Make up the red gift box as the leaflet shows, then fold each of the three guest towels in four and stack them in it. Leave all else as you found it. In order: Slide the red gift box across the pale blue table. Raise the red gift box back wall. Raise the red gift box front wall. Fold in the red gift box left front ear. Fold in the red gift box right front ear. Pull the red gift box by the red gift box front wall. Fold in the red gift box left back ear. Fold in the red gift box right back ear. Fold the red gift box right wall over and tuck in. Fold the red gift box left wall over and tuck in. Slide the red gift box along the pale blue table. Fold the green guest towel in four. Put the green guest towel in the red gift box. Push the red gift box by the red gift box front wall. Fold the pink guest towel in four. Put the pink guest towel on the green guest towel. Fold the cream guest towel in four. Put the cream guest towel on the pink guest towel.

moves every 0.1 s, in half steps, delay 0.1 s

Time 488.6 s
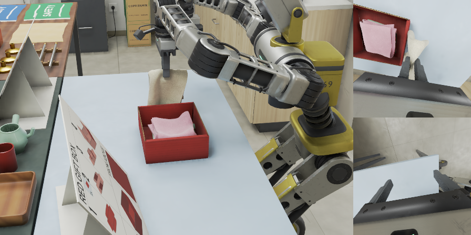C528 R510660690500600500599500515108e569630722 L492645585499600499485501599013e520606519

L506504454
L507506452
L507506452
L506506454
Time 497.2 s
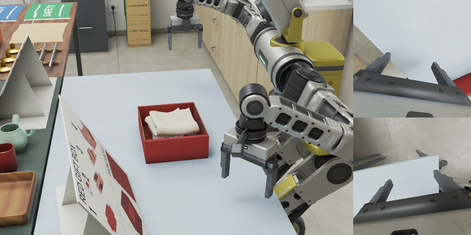C528 R510660690500600500599500515108e570630722 L539663467499600499425500566108e605638465

hold
hold
hold
hold
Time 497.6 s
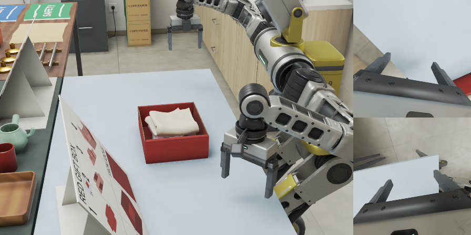C528 R510660690500600500599500515108e570630722 L539663467499600499425500566108e605638465

done
